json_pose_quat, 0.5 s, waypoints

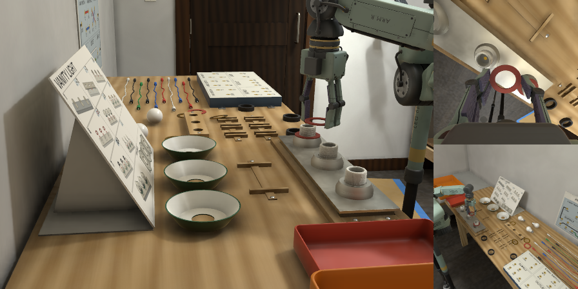R 535 64 972, -1 -1 -100, 49 -87 1, 60. Base. Camera 1029 1040 1253, -24 -92 -31, -97 25 1
{"arm": {"position": [0.535, 0.064, 0.972], "rotation": [0.004, 0.967, 0.254, -0.004], "gripper": 0.060}, "base": [0.000, 0.000, 0.000]}

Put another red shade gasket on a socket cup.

{"arm": {"position": [0.536, 0.121, 0.954], "rotation": [-0.001, 0.965, 0.262, -0.005], "gripper": 0.056}}
